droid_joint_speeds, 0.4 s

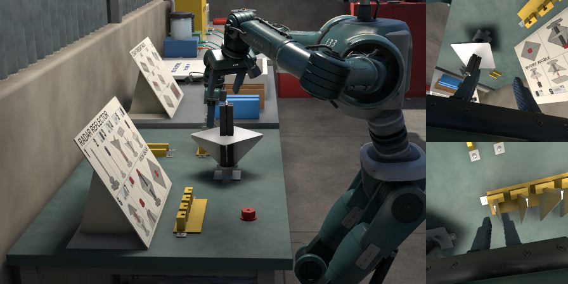R joints 87 52 -94 104 -98 80 53, 474 -234 109, 10 1 -100, 1 -100 -1, 22. L joints 111 68 -88 123 111 -70 -6, 403 173 308, 25 -49 -84, 89 45 0, 60. Torso joints 386. Base. Camera 296 1805 664, 8 -95 -29, -100 -8 -2

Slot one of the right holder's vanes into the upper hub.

[-0.01, 0.01, -0.01, 0.01, -0.04, -0.03, 0.01, 0.80, 0.12, 0.33, 0.14, -0.08, 0.04, -0.32, 0.10, 0.46, 0.000, 0.000, 0.000, 0.000]
